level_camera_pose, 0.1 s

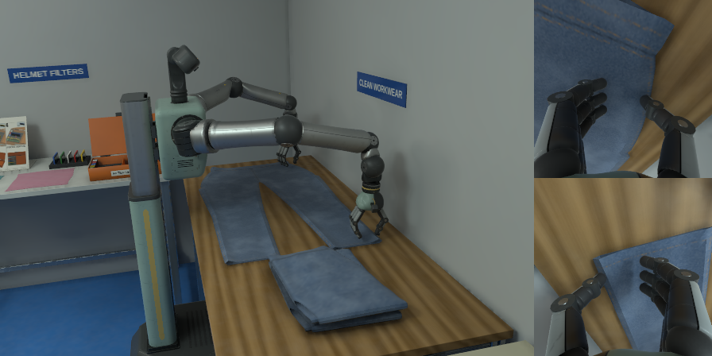R 315 722 1533, -5 100 -1, -100 -5 -4, 48, tips 0 -34 145, 23 32 147, 0 32 147, -23 32 147. L 83 720 2398, -4 100 -1, 84 4 54, 48, tips 0 34 145, 23 -31 146, 0 -31 146, -23 -31 147. Base. Camera 1558, -1 32 95, 100 5 0
R579680633495600499400495496048t500500500i500500500m500500500r500500500 L521680849496600499584504554048t500500500i500500500m500500500r500500500 B500500500

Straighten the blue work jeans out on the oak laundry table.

R579681633495600499400495496048 L521681849496600499584504554047i500501500m500501500
